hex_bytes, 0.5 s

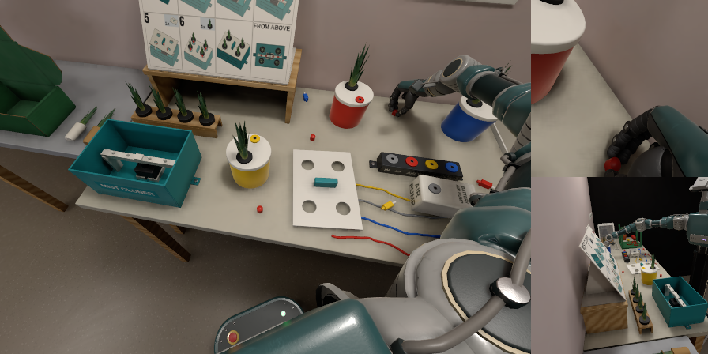R 439 538 606, 0 100 0, -25 0 97, 12, tips 16 33 124, 24 59 125, 6 60 125, -10 40 66, -21 39 60. Base. Head -22 57. Camera 557, 0 84 54, 100 0 0

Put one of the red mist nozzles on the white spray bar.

80280072B800800800FFF7FF8277F17FE7F37F88037F67F68018007E48038077E5800800800800800
